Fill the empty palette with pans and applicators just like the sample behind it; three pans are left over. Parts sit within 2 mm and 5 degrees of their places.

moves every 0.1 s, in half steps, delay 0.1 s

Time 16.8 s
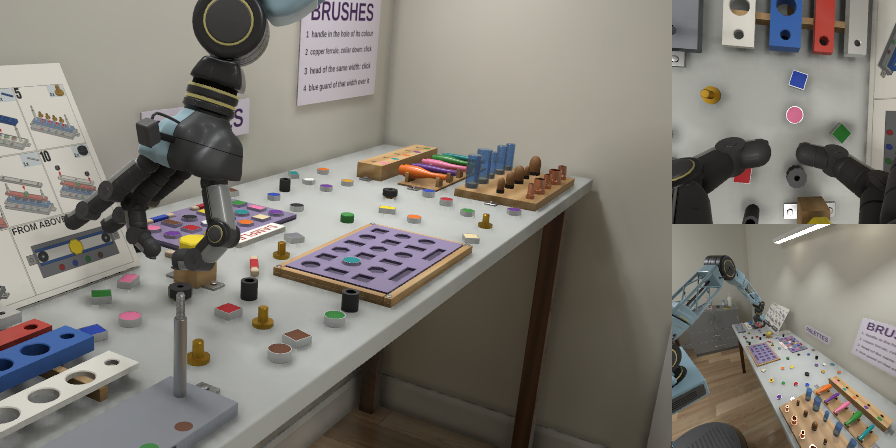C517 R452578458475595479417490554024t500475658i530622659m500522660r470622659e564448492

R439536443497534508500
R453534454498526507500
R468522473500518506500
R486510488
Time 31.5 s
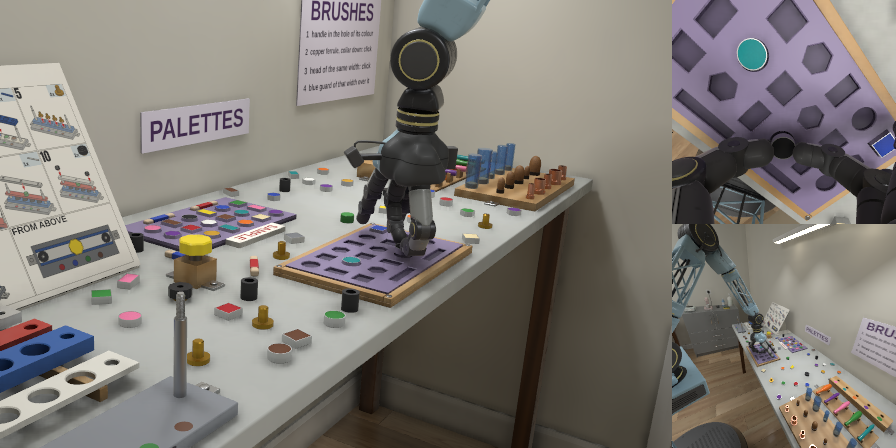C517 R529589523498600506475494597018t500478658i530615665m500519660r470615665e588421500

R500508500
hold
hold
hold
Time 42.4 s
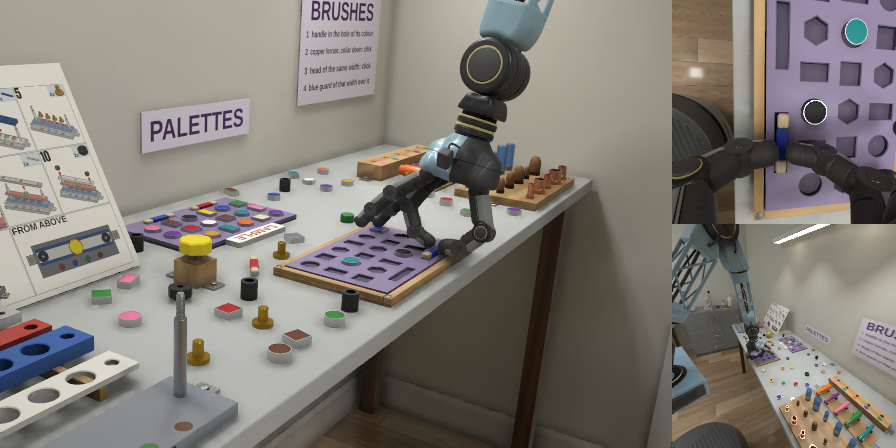C517 R541590527475596489416485553006t500483658i530615664m500512659r470615664e599415544

R491478525503496497500t500496500i500506496m500506500r500506496
R484476552504492496500t500493500i500507495m500509500r500507495
R476478582506488494500i500505496m500508501r500505496
R472480603507484493500i500504497r500504497
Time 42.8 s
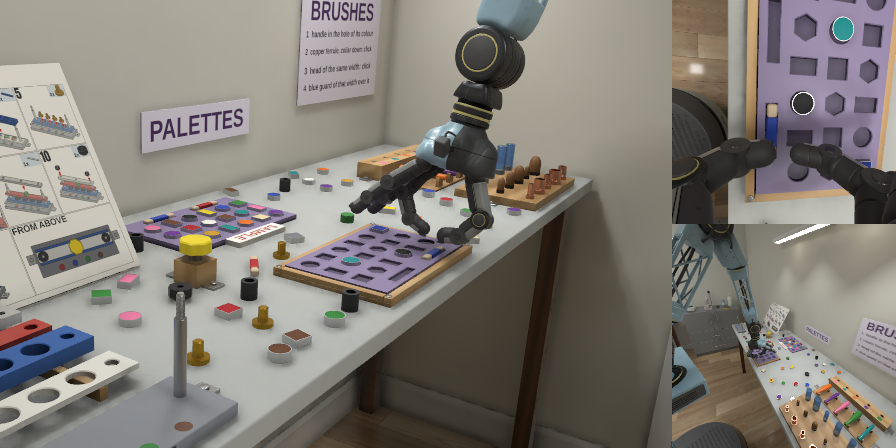C517 R539586531477597489415485550016t500479658i530621660m500518659r470621660e602413541

R467482613509482492500
R467484613510484493500m500501500
R467490613511484495500
R466492614511484495500i500501499r500501499
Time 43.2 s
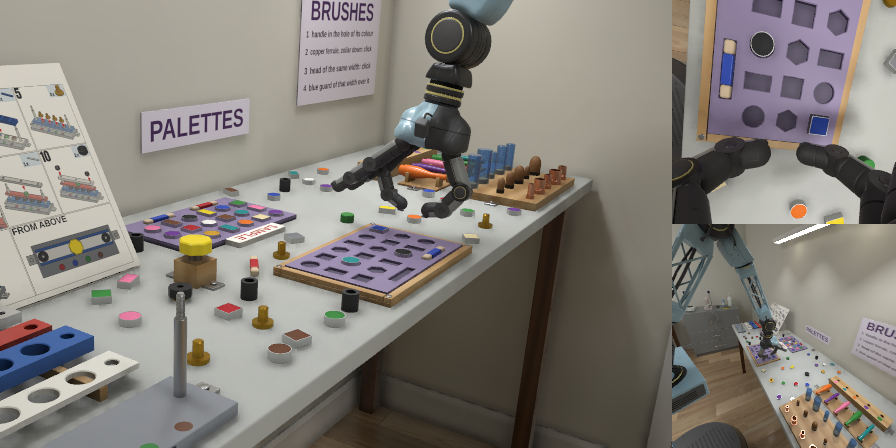C517 R534582553483598492409487539025t500475658i530624658m500522660r470624658e602414544

R466494614511484495500e476522521
R467496613510484496500e474524525
R469498611510484496500i500502498r500502498e474528528
R467500613511484495500e474530534
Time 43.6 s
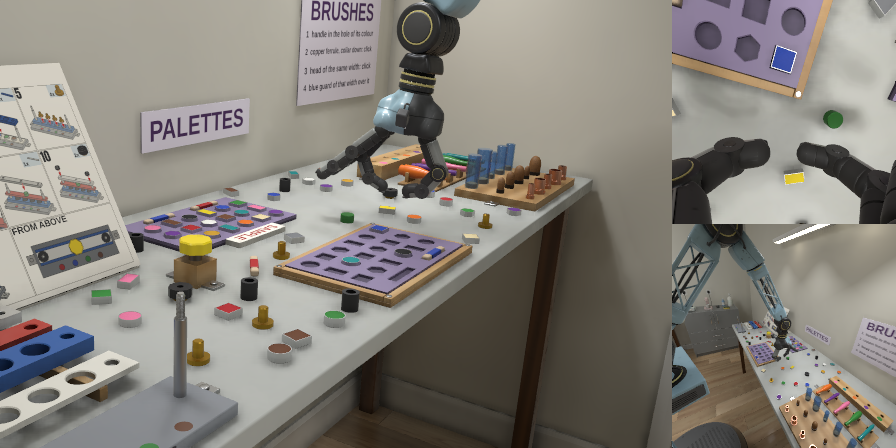C517 R527581576487599497405489528025t500474658i530623658m500523660r470623659e597418550

R467502613513484496500e474532536
R467502613511484497500e474534536
R469504611511484497500e473538538
R467506613511484497500
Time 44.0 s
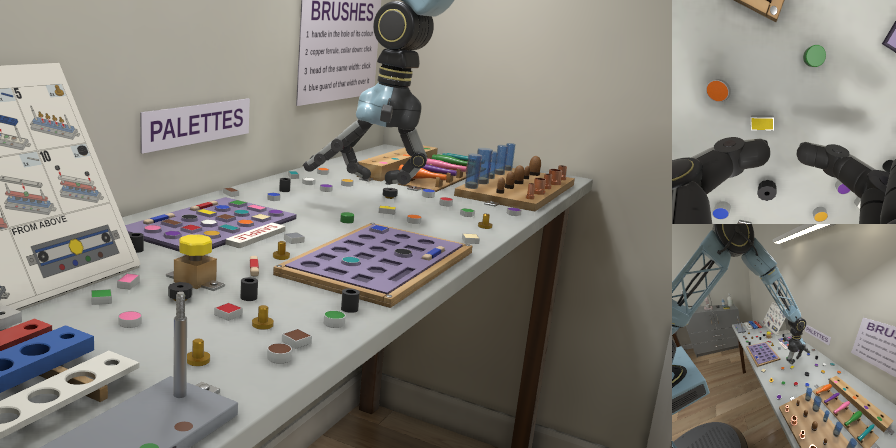C517 R521581599491600503402491516025t500474658i530623659m500523660r470623659e592425557

R467508613511484497500
R467510613511484497500
R469514611513484499500
R470516607513484499500
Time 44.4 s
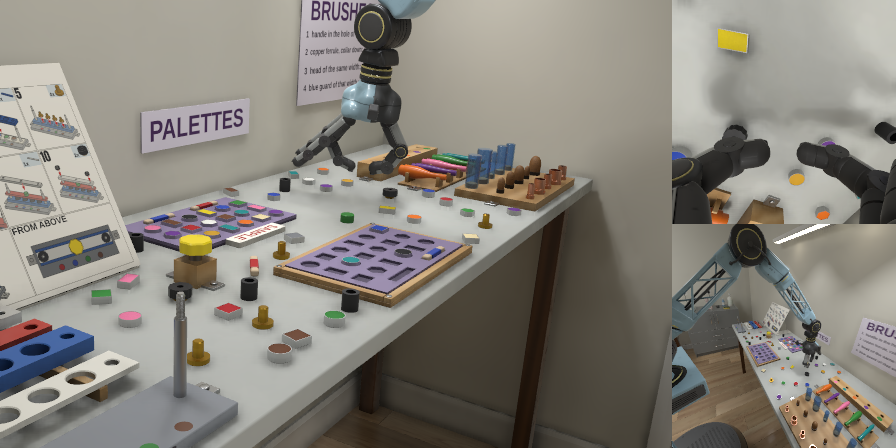C517 R515582622493599509400493504025t500474658i530623659m500523660r470623659e587433567

R475516592511486500500
R479514568508490500500
R491510537
R496504513
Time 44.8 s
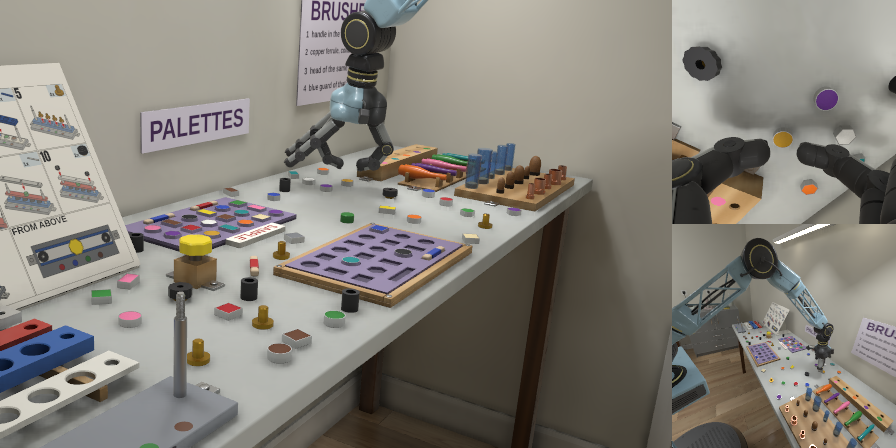C517 R510586641493599515400494494025t500474658i530623659m500523660r470623659e584443575

hold
hold
hold
R501518499
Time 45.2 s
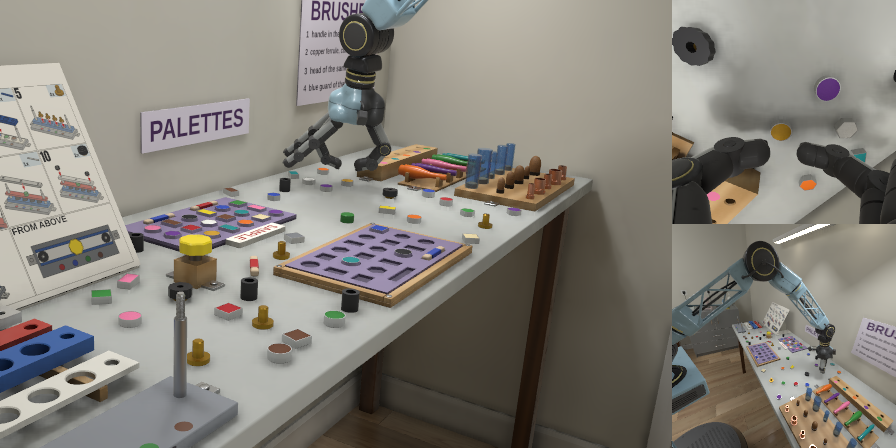C517 R510586643493599516400494493025t500474658i530623659m500523660r470623659e583444576

R501534499
R501540499
R500526500
R500512500
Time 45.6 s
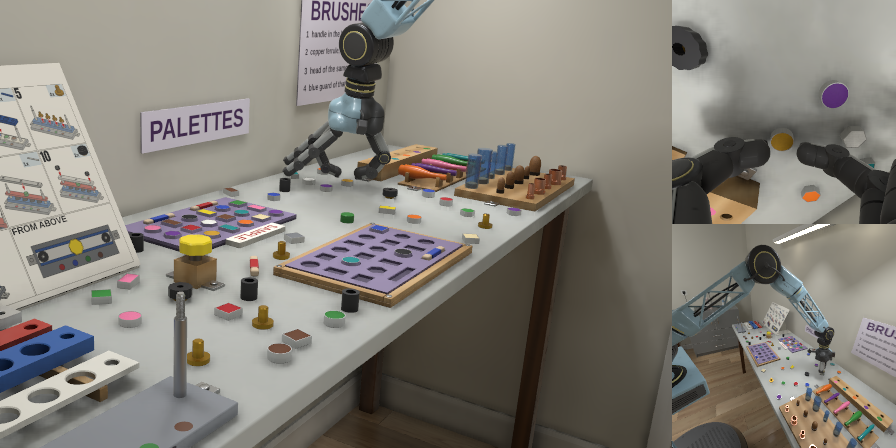C517 R510591643493599516400494493025t500474658i530623659m500523660r470623659e581446577

R500504500
hold
Rt500504500i500502498m500496500r500502498
Rt500505500m500495500
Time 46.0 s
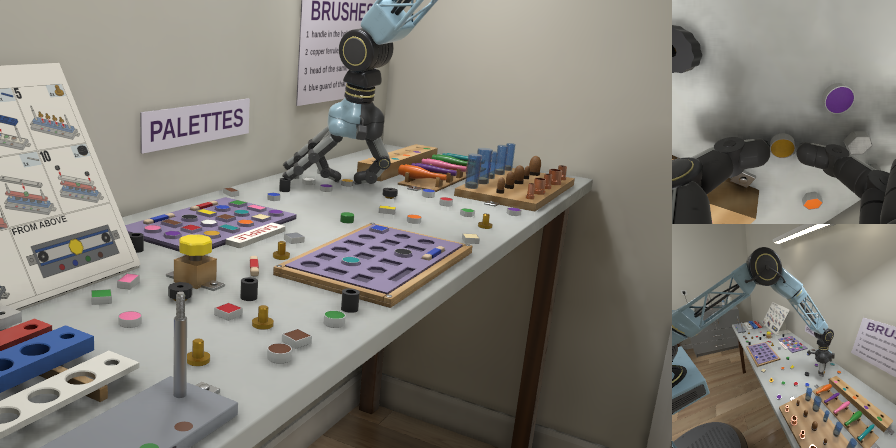C517 R510593643493599516400494493025t500475658i530623659m500523660r470623659e581447577

Rt500505500m500495500
Rt500504500m500495500
Rt500500499i500502498m500498498r500502498
Ri500499500m500498498r500500499
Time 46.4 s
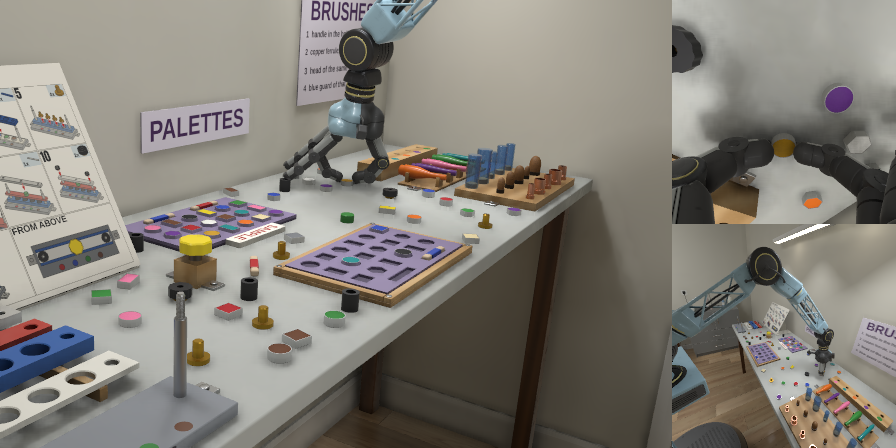C517 R510593643493598516400494493018t500478659i530622660m500519661r470622660e581447577

Ri500499501r500499501
hold
hold
R500498500
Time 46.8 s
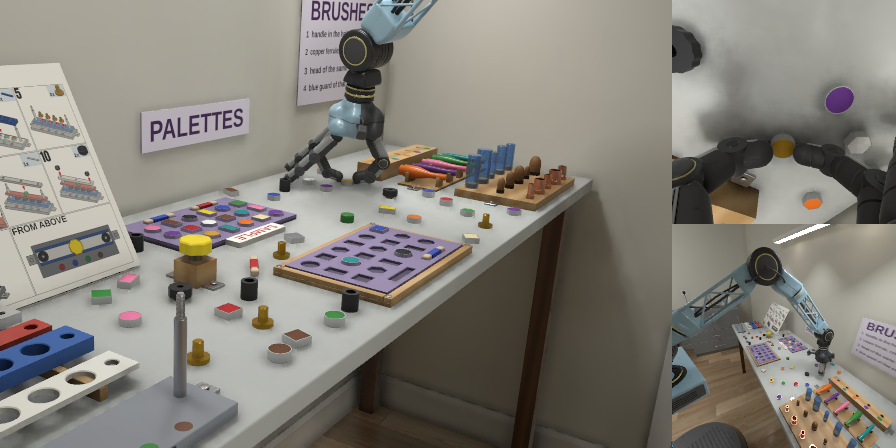C517 R510593643493599516400494493019t500477658i530620661m500519660r470620661e581447577

R500494500i500499500r500499500
R500488500
R500480497
R500468480500498500500i500497502m500498500r500497502
R502454459500496500500
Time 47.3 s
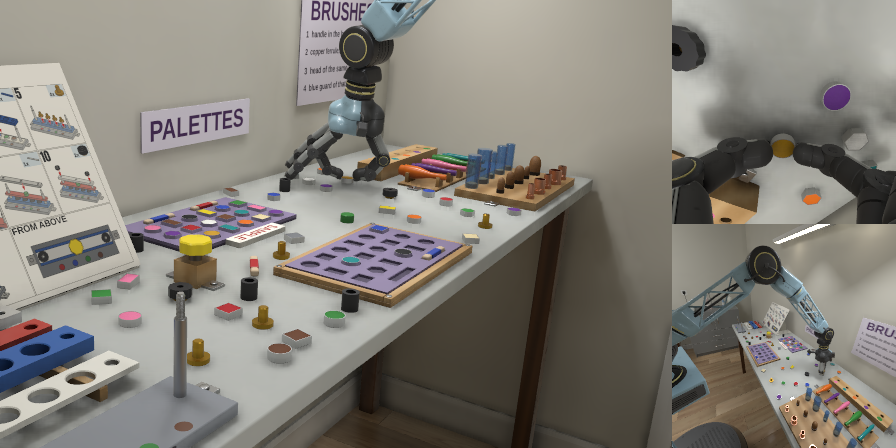C517 R510591642493599516400494493019t500477658i530619662m500519660r470619662e582446576

R505442434500494500500
R507438415500494500500
R508446400500494500500
R507458393
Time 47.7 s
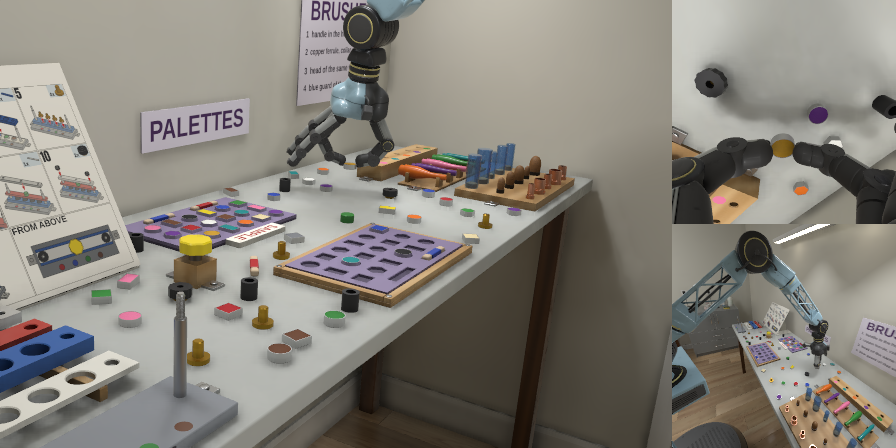C517 R510580631492598516401493490019t500477658i530616664m500519660r470616664e586436568

R509470388500494497500
R509480386499494499500
R509490383499494499500
R510496384499494499500
